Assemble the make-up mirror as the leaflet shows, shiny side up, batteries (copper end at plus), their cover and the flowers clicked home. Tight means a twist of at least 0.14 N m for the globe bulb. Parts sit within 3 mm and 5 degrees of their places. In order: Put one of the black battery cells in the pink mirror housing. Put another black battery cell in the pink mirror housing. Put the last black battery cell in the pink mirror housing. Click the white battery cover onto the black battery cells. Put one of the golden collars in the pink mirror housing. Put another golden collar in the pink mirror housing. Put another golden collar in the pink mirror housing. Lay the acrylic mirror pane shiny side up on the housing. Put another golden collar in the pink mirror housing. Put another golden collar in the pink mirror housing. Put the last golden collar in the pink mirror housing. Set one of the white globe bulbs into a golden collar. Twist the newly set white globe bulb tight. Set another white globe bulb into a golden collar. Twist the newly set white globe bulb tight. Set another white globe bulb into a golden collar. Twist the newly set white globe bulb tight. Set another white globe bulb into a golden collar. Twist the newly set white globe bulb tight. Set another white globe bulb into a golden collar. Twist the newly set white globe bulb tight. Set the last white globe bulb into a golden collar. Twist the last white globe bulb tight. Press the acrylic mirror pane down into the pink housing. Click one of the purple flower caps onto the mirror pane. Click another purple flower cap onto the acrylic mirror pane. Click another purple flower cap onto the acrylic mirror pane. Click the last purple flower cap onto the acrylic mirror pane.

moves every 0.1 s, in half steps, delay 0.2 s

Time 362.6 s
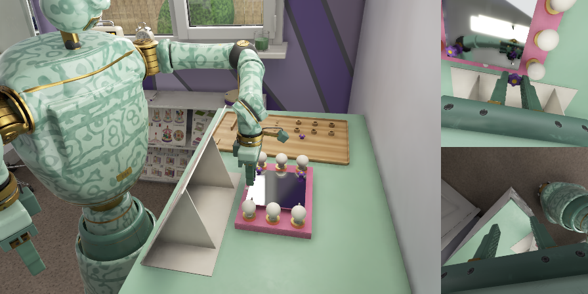C532 R414606341500600500428500570053e342562339 L512645433500600500474500403023e513577504

hold
L500514504
L502530506
L502540506
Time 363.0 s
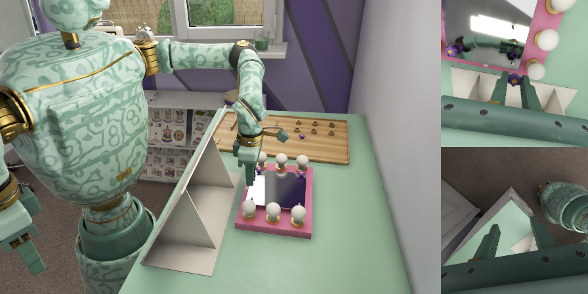C532 R414606341500600500428500570053e342562339 L512645433500600500474500403023e513577504

L500538504
L500522502
L500506500
L500498500500498500500
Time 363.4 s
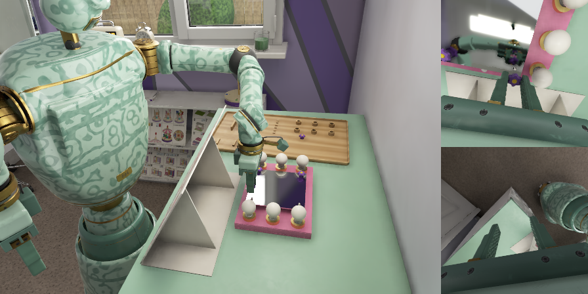C532 R414606341500600500428500570053e342562339 L512653434500600500474500403023e513581505

hold
hold
L500516498
L500530496
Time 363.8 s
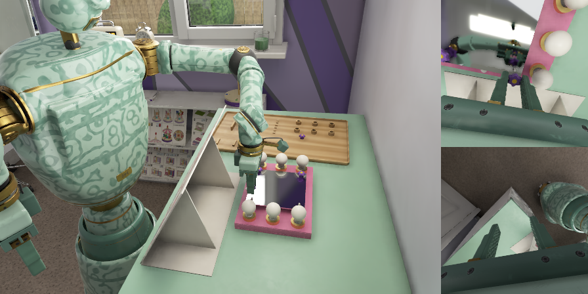C532 R414606341500600500428500570053e342562339 L512653434500600500475500403023e513581505

L500534498500498500500
L500530500
L500526500
L500520500
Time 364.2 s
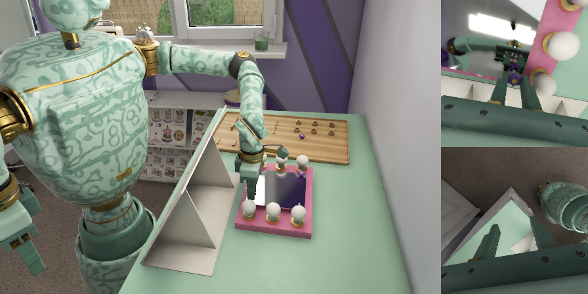C532 R414606340500600500428500570053e342562339 L513659433500600500475500403023e513584503

L500510500
hold
hold
L500516500
